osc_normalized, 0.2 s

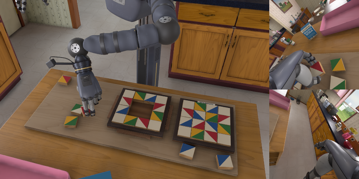R 484 -157 263, 0 0 -100, 100 0 0, 96, tips 15 -12 123, 21 106 124, 4 106 125, -13 107 122, -28 104 102. L 584 387 82, 0 0 -100, -36 -93 0, 41, tips 15 -18 124, 24 -73 125, 6 -73 125, -10 -43 56, -22 -42 51. Base. Camera 873 974 754, -49 -55 -68, -75 67 0

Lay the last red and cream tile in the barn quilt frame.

[0.000, 0.000, 0.000, 0.000, 0.000, 0.000, -1.00, 0.000, 0.000, 0.000, 0.000, 0.000, 0.000, 0.000, 0.000, 0.000, 0.000, 0.000, 0.000, 0.000, 0.000, 0.000, -0.174, 0.130, 0.001, -0.006, -0.005, 0.234, 0.47, 0.000, 0.000, 0.000, 0.000, 0.000, 0.000, 0.000, 0.000, 0.000, 0.000, 0.000, 0.000, 0.000, 0.000, 0.000, 0.000, 0.000, 0.000]
